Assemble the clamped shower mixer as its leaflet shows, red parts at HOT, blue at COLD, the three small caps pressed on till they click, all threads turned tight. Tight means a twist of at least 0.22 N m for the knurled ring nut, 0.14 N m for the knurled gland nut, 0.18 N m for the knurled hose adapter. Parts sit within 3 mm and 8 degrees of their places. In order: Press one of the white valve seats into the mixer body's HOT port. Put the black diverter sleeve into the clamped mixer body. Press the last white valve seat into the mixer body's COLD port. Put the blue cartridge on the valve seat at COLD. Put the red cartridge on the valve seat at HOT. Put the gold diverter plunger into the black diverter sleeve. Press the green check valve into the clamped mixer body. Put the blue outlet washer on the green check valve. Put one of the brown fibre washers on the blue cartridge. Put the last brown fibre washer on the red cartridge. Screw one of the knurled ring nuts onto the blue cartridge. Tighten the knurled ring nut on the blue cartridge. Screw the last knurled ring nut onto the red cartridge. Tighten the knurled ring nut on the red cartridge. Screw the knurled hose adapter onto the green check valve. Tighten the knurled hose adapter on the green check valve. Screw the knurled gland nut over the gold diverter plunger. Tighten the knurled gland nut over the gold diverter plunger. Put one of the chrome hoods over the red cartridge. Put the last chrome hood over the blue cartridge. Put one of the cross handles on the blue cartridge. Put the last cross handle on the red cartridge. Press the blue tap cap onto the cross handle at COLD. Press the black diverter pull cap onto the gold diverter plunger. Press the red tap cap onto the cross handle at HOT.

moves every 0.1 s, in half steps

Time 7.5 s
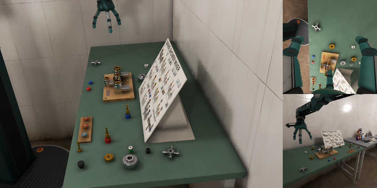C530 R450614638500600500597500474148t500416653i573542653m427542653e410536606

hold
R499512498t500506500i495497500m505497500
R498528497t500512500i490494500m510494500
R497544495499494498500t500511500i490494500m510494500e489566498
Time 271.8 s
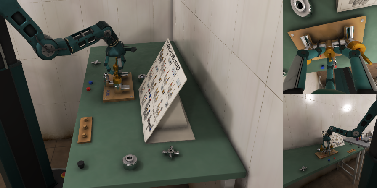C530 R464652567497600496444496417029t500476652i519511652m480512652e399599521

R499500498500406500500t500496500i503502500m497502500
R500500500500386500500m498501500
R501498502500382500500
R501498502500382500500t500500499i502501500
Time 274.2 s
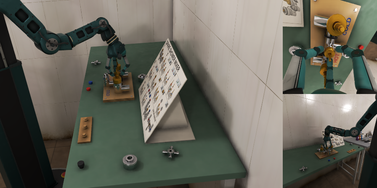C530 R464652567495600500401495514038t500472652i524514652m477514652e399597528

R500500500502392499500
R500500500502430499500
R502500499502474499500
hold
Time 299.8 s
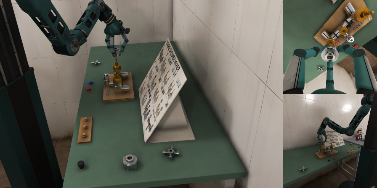C530 R463631586500600501406501466044t500471652i527515652m474515652e420598524

hold
hold
hold
R500504500
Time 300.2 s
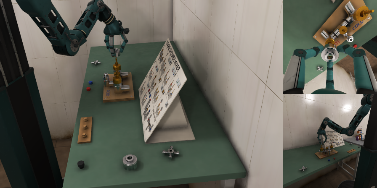C530 R463631586500600500406500466044t500471652i527515652m474515652e420598525

R500508500
R502512499
R502514499502500499500
R500516500
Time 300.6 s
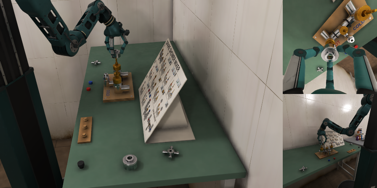C530 R463634586500600500406500466044t500471652i527515652m474515652e419598524

R500518500
R500526500
R500534500
R500540500
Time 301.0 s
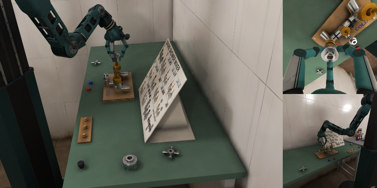C530 R463639586500600501406500466044t500471652i527515652m474515652e419599522

R500540500
R500540500
R500538500
R499530498
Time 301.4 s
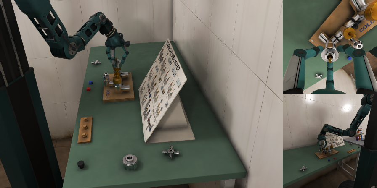C530 R463648586500600501406500466044t500471652i527515652m474515652e418600521

R499520498
R500510500
hold
hold
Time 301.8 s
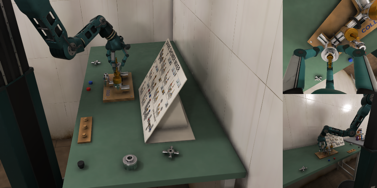C530 R463651586500600501406501465044t500471652i527515652m474515652e418600520

hold
Rt500507498i491495497m509495497
R500498500t500501500i499500500m501500500
Rt500499500i501500500m499500500
R500498500t500498500i501501500m499501500
Rt500498500i501501500m499501500
Rt500497500i502501500m498501500
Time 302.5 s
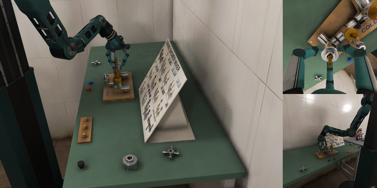C530 R463651586500600501406501465049t500468653i529517653m471517653e418600520

Rt500495500i504502500m496502500
Ri503502500
hold
hold
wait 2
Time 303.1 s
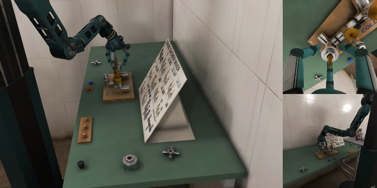C530 R463651586500600501406501465057t500463653i532519653m468519653e418600520

R500482497t500497500i503501500m498501500
R500462490500502500500
R505448465500506500500
R509446437498510501500
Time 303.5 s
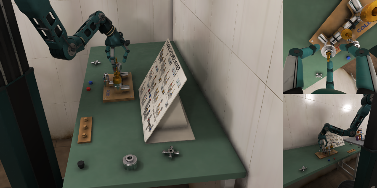C530 R464644583501600501405501467062t500460653i534520653m466520653e418601519

R513450408498516501500
R515460386498522501500
R517472375498528501500
R517480372497530500500
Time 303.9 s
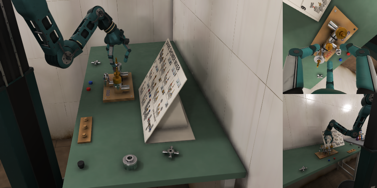C530 R466635564500600501402500480063t500460653i535520653m466520653e415605507

R516492371497534500500
R518502370498536501500
R519514371498540501500
R517524372497542500500
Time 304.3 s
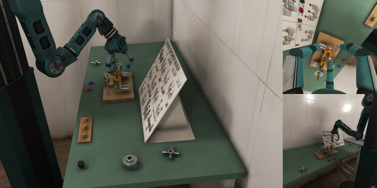C530 R470635533500600501400500509063t500460653i535520653m466520653e409607495

R517528372497544500500
R517530372497548500500
R519530374497550500500
R519530374497550500500
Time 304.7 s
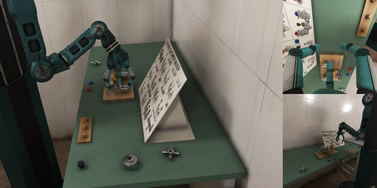C530 R474641505500600501409500542063t500460653i535520653m466520653e402608489

R517530372499550498500
R517530372497550500500
R519530371497548500500
R519530371497546500500
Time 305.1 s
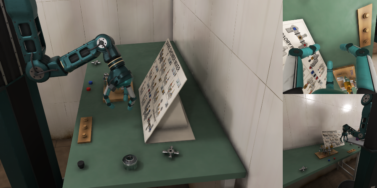C530 R478647478500600501430499572063t500460653i535520653m466520653e402608489

R519530371497544500500
R519528371497542500500
R519528371497538500500
R519528374497534500500
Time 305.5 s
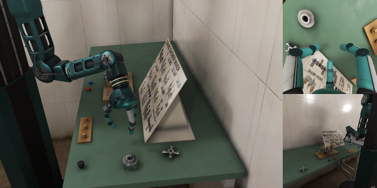C530 R481653451500600501455499589063t500460653i535520653m466520653e412607486

R517528382497530500500
R515524396497524500500
R509518420497518500500
R506510447497512500500
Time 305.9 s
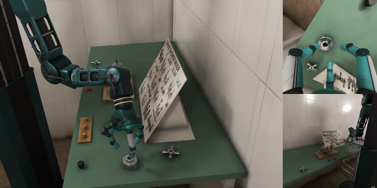C530 R484658429500600501472499596063t500460653i535520653m466520653e422605478

R505506472
hold
hold
hold
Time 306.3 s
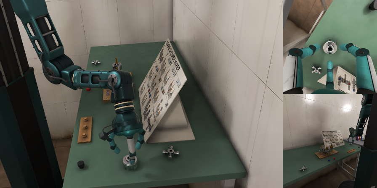C530 R485659426500600500475500597063t500460653i535520653m466520653e424604476

R500500500
R500502500
R498514501
R498528501
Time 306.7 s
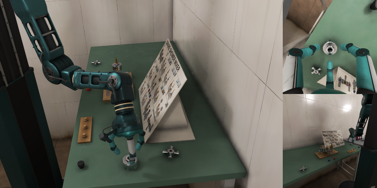C530 R485661426500600500475500597063t500460653i535520653m466520653e424604477

R498536501
R500538500
R500530500
R500520500
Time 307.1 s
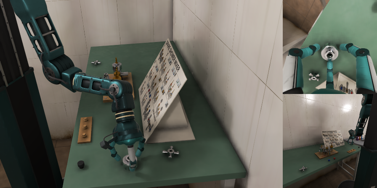C530 R485668426500600500475500597063t500460653i535520653m466520653e424604476

R500510500
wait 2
Rt500503500i497498500m503498500
Rt500506500i495497500m505497500
hold
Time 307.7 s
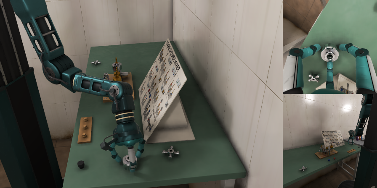C530 R485669426500600500475500597058t500463653i532519653m468518653e424604476

Rt500506500i495497500m505497500
Rt500506500i495497500m505497500
Rt500506500i495497500m505497500
Rt500501500i498499500m501499500
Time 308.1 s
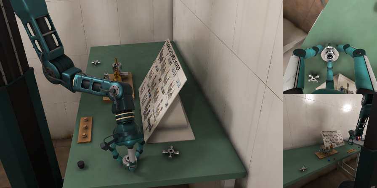C530 R485669426500600500475500597046t500469653i528516653m473516653e424604476

Rt500505498i493496497m507496497
Rt500510496i487492494m514492494
Rt500515494i482490492m518490492
R500498500t500514495
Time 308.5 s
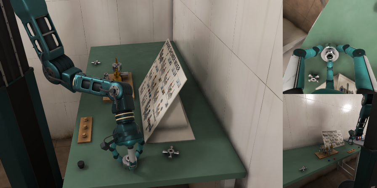C530 R485669426500600500475500597044t500470652i527515652m474515652e424604476

R500484503
R500470510
R495462531500494500500
R491462556500488500500
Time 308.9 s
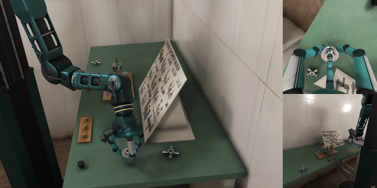C530 R484662431500600500472500596044t500470652i527515652m474515652e422605478

R487466582500482500500
R485468604500476500500
R483470615501470502500
R483470618503468500500
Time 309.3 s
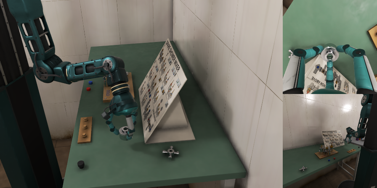C530 R481655453500600499454501589044t500470652i527515652m474515652e411607486

R483470618503466500500
R483470618503462500500
R483468618503458500500
R483468618503458500500
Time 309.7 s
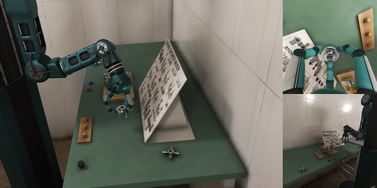C530 R477648478500600499431501572044t500470652i527515652m474515652e401608489

R483470618503456500500
R483470618501454502500
R483468618501452502500
R484468619503452500500
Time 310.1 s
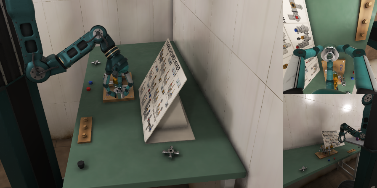C530 R473642503500600499411501545044t500470652i527515652m474515652e400608488

R484468619503452500500
R484468619503454500500
R484468619503456500500
R485470616501460502500
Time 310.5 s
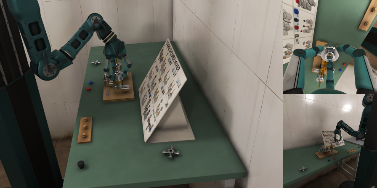C530 R469635528501600499401501513044t500470652i527515652m474515652e406608491

R486474608501464502500
R488480597501470502500
R490490573503478500500
R493496549503486500500
